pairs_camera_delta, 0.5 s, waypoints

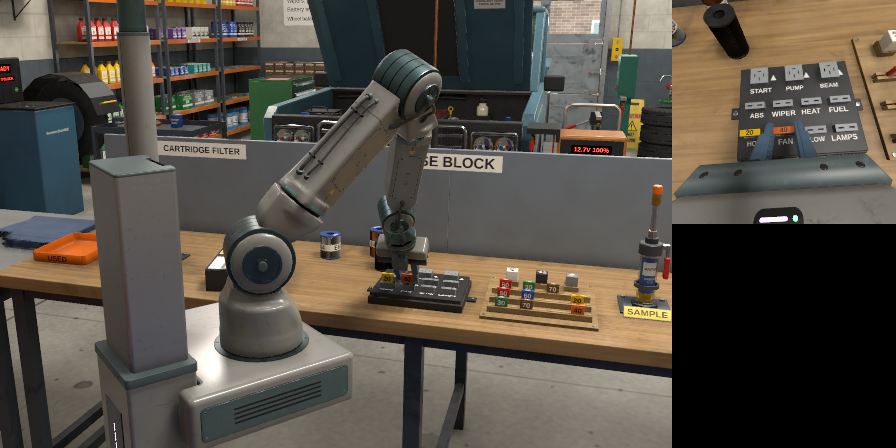R 166 118 1658, 18 63 76, 96 7 -29, 28. Base. Camera 615, 0 -96 -27

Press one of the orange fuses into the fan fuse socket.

position x=-1 y=+9 z=+3 rotation rx=-0.1 ry=+0.0 rz=+0.4 grip=-28 | base forward=+0 left=+0 turn_left=+0.0
